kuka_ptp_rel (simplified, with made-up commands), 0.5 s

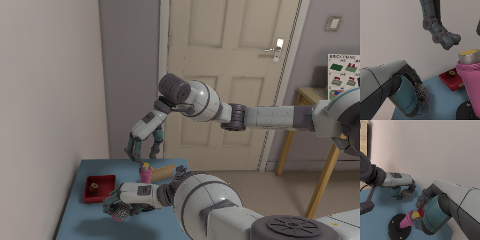R joints 92 32 -43 100 61 -87 11, 793 -76 200, 0 -1 -100, 78 63 -1, 27, tips 21 35 152, 34 83 154, 8 83 153. L joints 132 32 -124 109 19 -64 125, 846 54 80, 46 -14 -88, -88 -20 -43, 48, tips 22 -23 153, 29 -91 155, 6 -91 154. Torso joints 411. Camera 648 692 781, 4 -87 -48, -99 -9 6

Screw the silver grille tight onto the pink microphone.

R: PTP_REL {A1 -0.39, A2 1.57, A3 0.36, A4 1.60, A5 -0.04, A6 1.03, A7 -0.22}
R: GRIP(30.6)
R: SET_thumb({thumb_x -0.2, thumb_y -1.2, thumb_z 1.2})
R: SET_index({index_x -1.0, index_y 0.1, index_z 0.0})
R: SET_middle({middle_x 1.0, middle_y 1.4, middle_z 1.3})
L: PTP_REL {A1 0.39, A2 -0.56, A3 0.48, A4 -0.08, A5 2.38, A6 -1.15, A7 -0.08}
L: GRIP(32.9)
